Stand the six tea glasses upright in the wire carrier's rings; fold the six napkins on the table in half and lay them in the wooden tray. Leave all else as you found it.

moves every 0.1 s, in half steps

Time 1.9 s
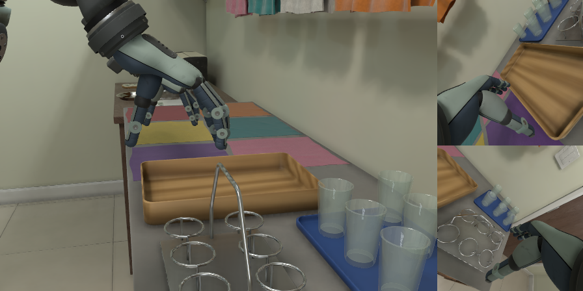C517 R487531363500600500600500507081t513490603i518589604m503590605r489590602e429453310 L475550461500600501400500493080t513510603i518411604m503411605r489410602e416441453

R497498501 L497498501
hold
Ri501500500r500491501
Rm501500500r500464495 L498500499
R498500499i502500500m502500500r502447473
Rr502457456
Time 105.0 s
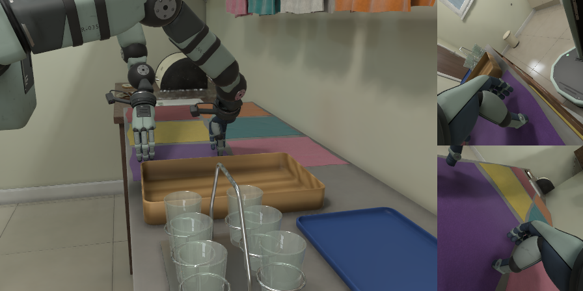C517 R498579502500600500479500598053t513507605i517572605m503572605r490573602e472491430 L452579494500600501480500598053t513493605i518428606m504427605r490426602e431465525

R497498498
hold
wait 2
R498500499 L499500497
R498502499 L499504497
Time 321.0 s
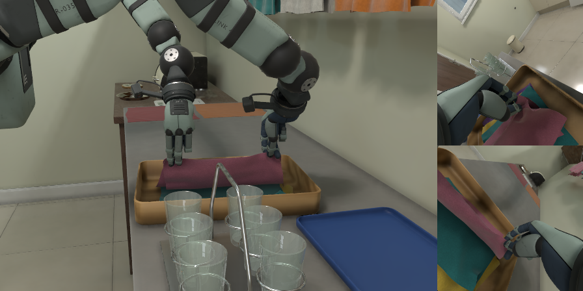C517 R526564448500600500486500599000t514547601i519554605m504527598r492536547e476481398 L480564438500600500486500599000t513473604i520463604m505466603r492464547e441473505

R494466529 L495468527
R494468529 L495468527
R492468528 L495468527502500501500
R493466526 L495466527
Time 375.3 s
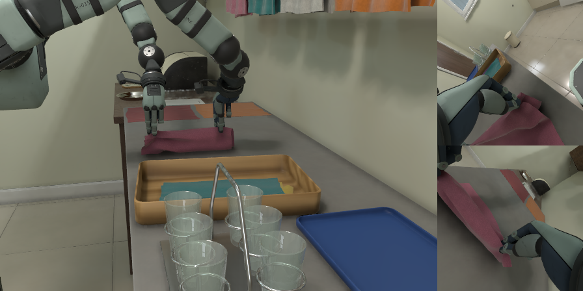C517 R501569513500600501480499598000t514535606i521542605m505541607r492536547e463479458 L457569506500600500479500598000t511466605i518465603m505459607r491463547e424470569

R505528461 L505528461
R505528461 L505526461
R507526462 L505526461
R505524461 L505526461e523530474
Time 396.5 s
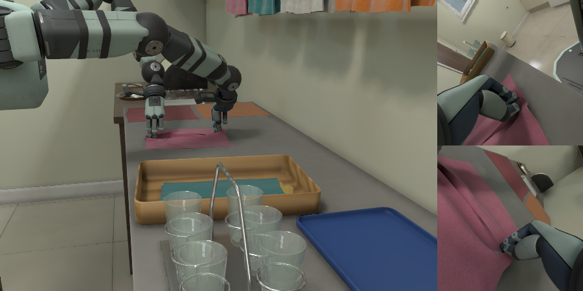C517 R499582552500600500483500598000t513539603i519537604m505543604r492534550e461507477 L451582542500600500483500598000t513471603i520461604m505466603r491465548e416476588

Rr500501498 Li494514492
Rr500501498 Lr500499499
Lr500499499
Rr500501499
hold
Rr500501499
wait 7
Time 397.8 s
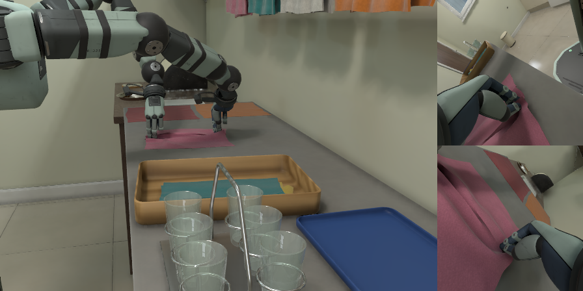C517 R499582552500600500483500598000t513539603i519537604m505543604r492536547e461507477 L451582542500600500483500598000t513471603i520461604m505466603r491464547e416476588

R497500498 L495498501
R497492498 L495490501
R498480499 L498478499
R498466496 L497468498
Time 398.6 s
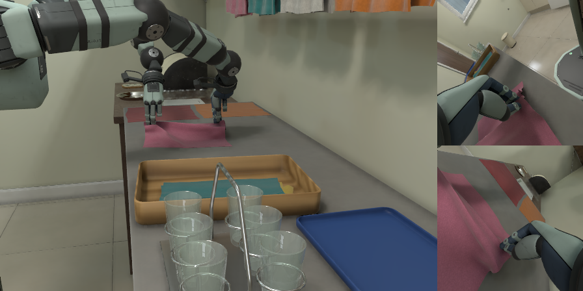C517 R499571552500600500483500598000t513541602i519538604m505542604r492536547e462498475 L451571542500600500483500598000t514470603i520461604m505466603r491464547e410468588

R497450498 L498450499
R497450498 L499452497
R497450498 L499450497502500501500
R498450496 L498450499
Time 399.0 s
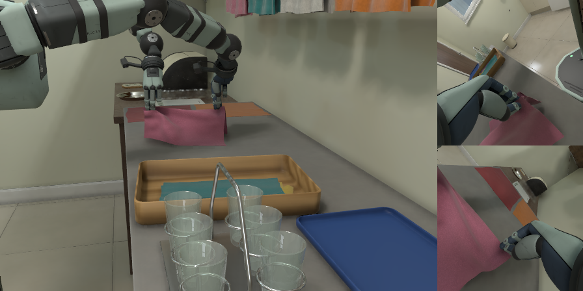C517 R498560552500600500483500598000t513541602i519538604m505542604r492536547e461491474 L451560542500600500482500598000t514470603i520461604m505466603r491464547e404461587

R498450496 L498450499
R499452497 L499452497
R498458499 L499458497
R498464499 L499466497
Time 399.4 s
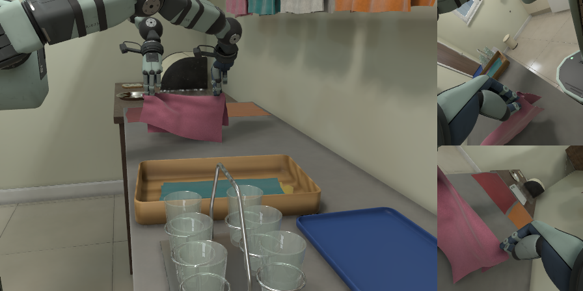C517 R499551552500600500483500598000t513541602i519538604m505542604r492536547e460486473 L451551542500600500482500598000t514470603i520461604m505465603r491464547e398456586

R498474496 L499474497
R498482496 L498480499
R498488496
L499496497
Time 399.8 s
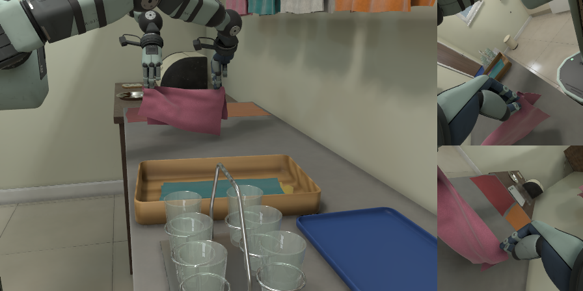C517 R498546552500600500483500598000t513541602i519538604m505542604r492536547e459484473 L451546542499600500482500598000t514470603i520461604m505465603r491464547e396455586

hold
hold
hold
hold
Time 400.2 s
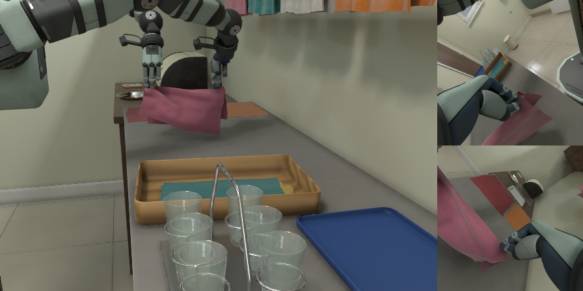C517 R499546552500600500483500598000t513541602i519538604m505542604r492536547e459484473 L451546542499600500482500598000t514470603i520461604m505466603r491464547e396455586

hold
L498500496
hold
hold
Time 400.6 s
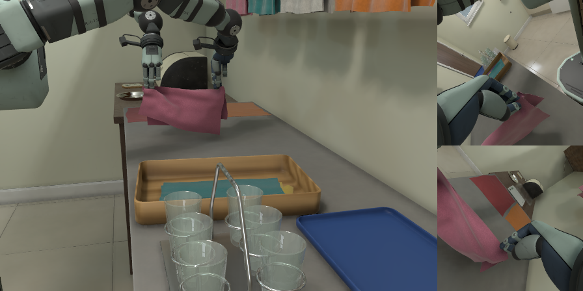C517 R498546552500600500483500598000t513541602i519538604m505542604r492536547e459484473 L451546542499600500482500598000t514470603i520461604m505466603r491464547e396455586

hold
hold
hold
hold
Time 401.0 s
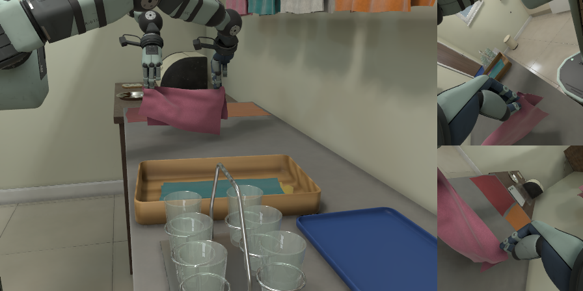C517 R498546552500600500483500598000t513541602i519538604m505542604r492536547e459484473 L451546542499600500482500598000t514470603i520461604m505465603r491464547e396455586

hold
hold
hold
hold
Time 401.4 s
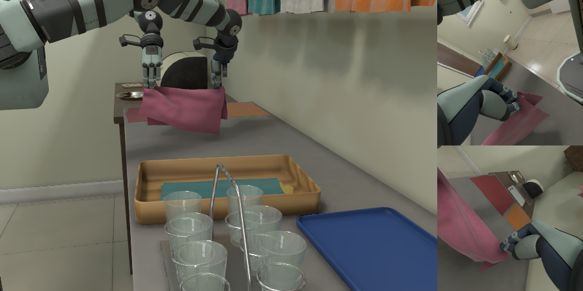C517 R498546552500600500483500598000t513541602i519538604m505542604r492536547e459484473 L451546542499600500482500598000t514470603i520461604m505465603r491464547e396455586

hold
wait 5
B500493500
B499481500
B497466501
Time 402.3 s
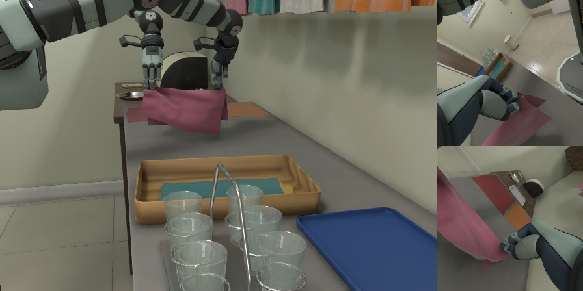C517 R499546548500600499482501598000t513541602i519538604m505542604r492536547e460484470 L452546538500600500482500598000t514470603i520461604m505466603r491464547e397455582

B496454501
B496445501
B496441500
B496441501
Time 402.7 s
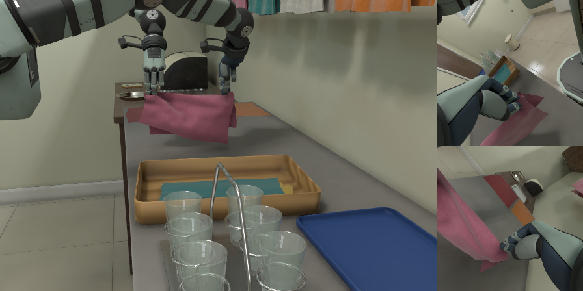C517 R504546526500600500482500598000t513541602i519538604m505542604r492536547e465484448 L457546516499600501482499598000t514470603i520461604m505465603r491464547e402455560

B497446501
B497454501
B498466500
B499480500
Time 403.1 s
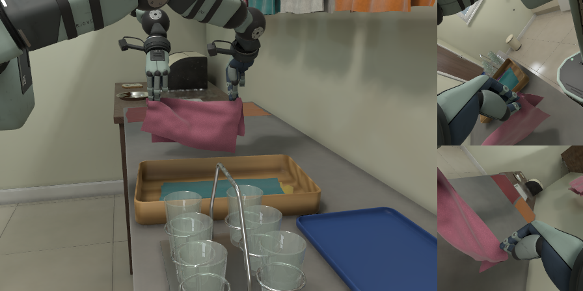C517 R509546507500600500482500598000t513541602i519538604m505542604r492536547e469484429 L461546496499600501482499598000t514470603i520461604m505465603r491464547e406455541

R497500505498502499500
hold
hold
hold
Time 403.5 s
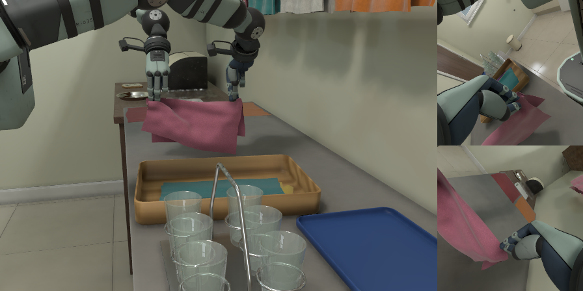C517 R509546507500600499483501599000t513541602i519538604m505542604r492536547e470484428 L461546497499600500482500598000t514470603i520461604m505465603r491464547e406455539

R498496492
hold
hold
hold
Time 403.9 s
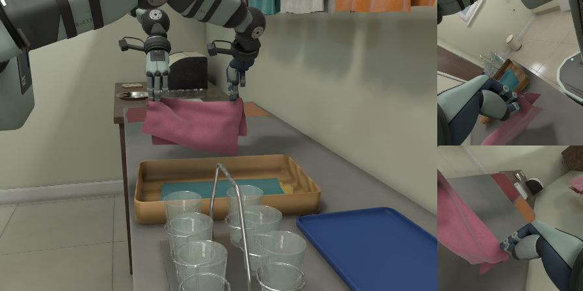C517 R509546506500600500483500599000t513541602i519538604m505542604r492536547e470484427 L462546496499600500482499598000t514470603i520461604m505465603r491464547e406455539

hold
hold
hold
hold
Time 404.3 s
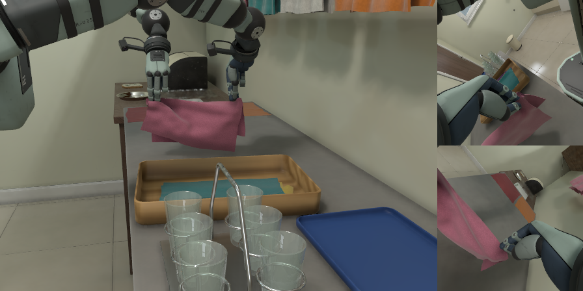C517 R509546506500600499483501599000t513541602i519538604m505542604r492536547e470484427 L461546496499600500482500598000t514470603i520461604m505465603r491464547e406455539

hold
R500500493 L500500496
R503500488 L502500489
R505500480 L505502484
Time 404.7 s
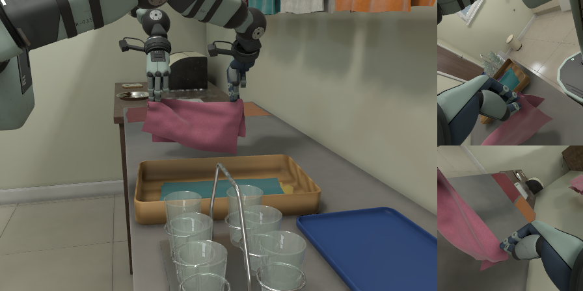C517 R509546505500600499483501599000t513541602i519538604m505542604r492536547e470484427 L462546495500600500482500598000t514470603i520461604m505465603r491464547e407455539

R507502476 L508504479500502500500
R509504470500502500500 L510504476
R511506467 L511504474
R512504465 L512506472500502500500
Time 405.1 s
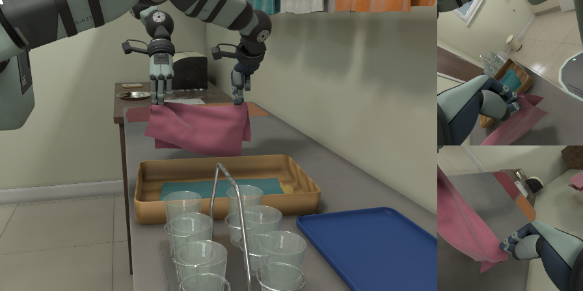C517 R512548499500600499484501599000t513541602i519538604m505542604r492536547e471483423 L465548490499600500483500599000t514470603i520461604m505466603r491464547e411456537

R512504465 L512506472
R512504465500502500500 L512506472
R512506465 L512504472498502499500
R512506465 L512504472
